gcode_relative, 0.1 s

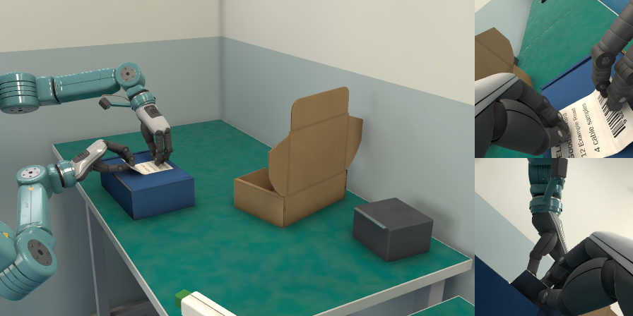R 599 32 895, 88 0 -47, 47 0 88, 0, tips 16 42 124, 22 52 125, 5 53 124. L 681 36 890, 2 -6 -100, -26 96 -6, 0, tips 15 -47 123, 22 -53 125, 5 -48 124. Base. Camera 201 -1166 1374, 48 81 -35, 86 -51 0

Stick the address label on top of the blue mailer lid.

T2 G91 G1 X-13.1 Y-0.4 Z1.6
T2 M100 (thumb) -0.2 3.1 1.2
T2 M100 (index) 1.0 -1.9 0.8
T2 M100 (middle) -0.1 -1.5 1.0
